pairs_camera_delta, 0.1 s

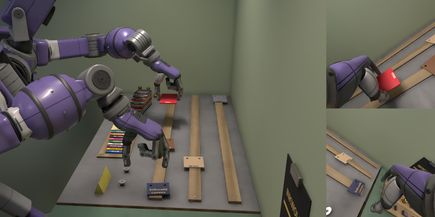R -39 125 908, 0 94 35, 100 3 -7, 49, tips 15 3 125, 15 90 125, 6 44 74, -10 40 66. L 23 -41 1393, 2 94 35, -100 0 8, 35, tips 15 -11 125, 15 -79 125, 6 -43 68, -10 -40 60. Base. Camera 558, 0 -94 -35

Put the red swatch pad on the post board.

R: position x=+0 y=+0 z=+0 grip=-1 thumb thumb_x=+0 thumb_y=-1 thumb_z=+0 index index_x=+0 index_y=+0 index_z=+0 middle middle_x=+0 middle_y=-1 middle_z=+0 ring ring_x=+0 ring_y=+0 ring_z=+0 | L: position x=-46 y=+9 z=-25 rotation rx=-0.1 ry=-0.1 rz=+0.5 grip=-15 thumb thumb_x=+1 thumb_y=-14 thumb_z=-1 index index_x=+1 index_y=+13 index_z=-2 middle middle_x=+0 middle_y=+0 middle_z=-3 ring ring_x=+0 ring_y=+0 ring_z=-2 | base forward=+0 left=+0 turn_left=+0.0
